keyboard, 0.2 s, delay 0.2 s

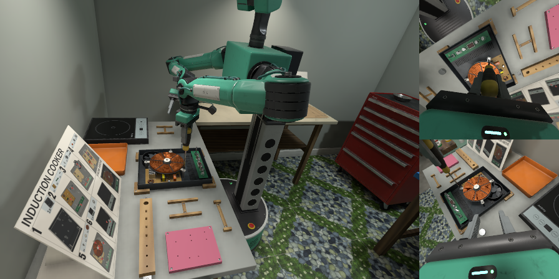R -121 464 1021, -18 71 -68, -97 0 26, 45. L -40 450 762, 0 100 0, -39 0 -92, 29. Base. Camera 661, 6 50 86, 99 -12 0

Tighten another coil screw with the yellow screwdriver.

L> q26 x28
